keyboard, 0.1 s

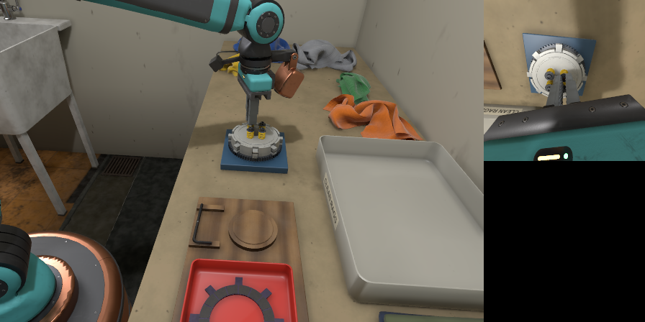R 37 364 650, 0 100 1, -26 -1 97, 8. Camera 460, 2 61 79, 100 -4 0

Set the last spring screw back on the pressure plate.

> e12 x8
